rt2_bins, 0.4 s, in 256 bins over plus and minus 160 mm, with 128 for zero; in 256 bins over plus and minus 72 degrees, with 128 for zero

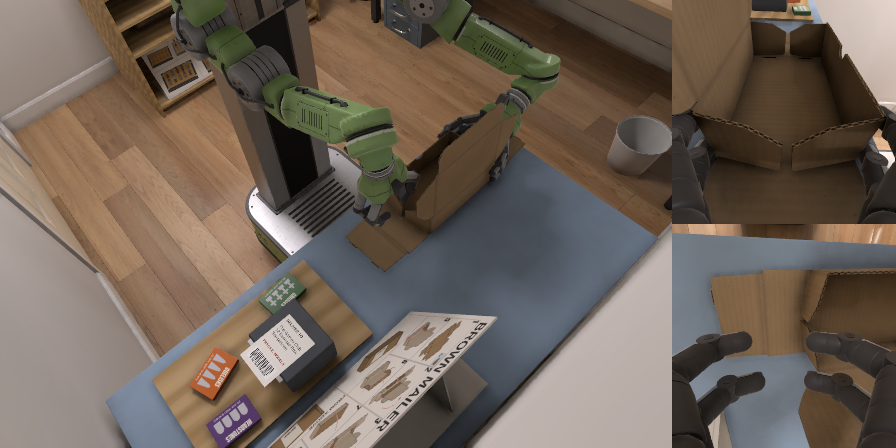R 521 -142 113, 0 18 -98, -2 98 18, 41, tips 18 -32 135, 18 25 130, -18 24 130, -18 -24 130. L 521 117 32, 2 -93 -37, -100 -2 -1, 126, tips 18 77 141, 18 -72 146, -18 -70 147, -18 75 145. Base. Camera 903 -532 939, -44 29 -85, 67 74 -9

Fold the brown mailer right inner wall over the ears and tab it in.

0 129 101 108 127 128 128 179 128 132 127 128 128 128 128 128 128 128 128 128 128 128 128 128 128 128 15 128 128 128 128 128 128 128 128 128 128 128 128 128 128 128
